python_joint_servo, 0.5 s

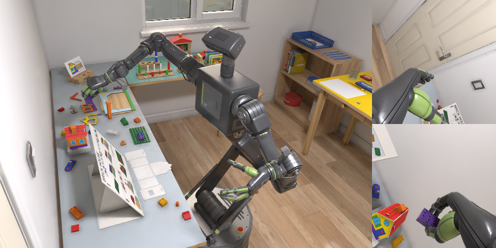R joints -33 111 22 106 34 -30 52, 566 -442 298, 46 -36 -81, 88 28 38, 26, tips 15 24 124, 24 66 125, 7 65 125, -10 42 56, -22 42 51. L joints -10 40 69 121 89 -80 82, 351 467 387, 67 -74 -5, -68 -64 35, 96, tips 15 12 123, 21 -106 124, 4 -106 125, -13 -107 122, -28 -104 102. Torso joints 395. Base. Camera 876 1034 1109, -44 -70 -56, -86 51 3
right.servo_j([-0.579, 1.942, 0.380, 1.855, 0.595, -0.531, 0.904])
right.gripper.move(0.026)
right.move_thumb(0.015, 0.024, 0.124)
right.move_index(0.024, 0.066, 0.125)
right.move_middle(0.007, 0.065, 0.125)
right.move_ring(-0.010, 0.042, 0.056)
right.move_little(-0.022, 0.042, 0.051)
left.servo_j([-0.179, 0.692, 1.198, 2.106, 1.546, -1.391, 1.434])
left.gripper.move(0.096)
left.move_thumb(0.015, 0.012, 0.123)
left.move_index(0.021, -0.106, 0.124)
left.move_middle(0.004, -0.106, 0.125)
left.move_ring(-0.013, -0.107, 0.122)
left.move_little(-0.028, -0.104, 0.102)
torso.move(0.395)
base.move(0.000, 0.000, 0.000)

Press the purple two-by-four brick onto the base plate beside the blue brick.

right.servo_j([-0.580, 1.943, 0.380, 1.854, 0.595, -0.532, 0.905])
right.gripper.move(0.012)
right.move_thumb(0.018, 0.045, 0.119)
right.move_index(0.023, 0.055, 0.122)
right.move_middle(0.006, 0.056, 0.121)
right.move_little(-0.021, 0.041, 0.052)
left.servo_j([-0.179, 0.692, 1.197, 2.107, 1.545, -1.391, 1.435])
base.move(0.044, 0.090, -0.306)
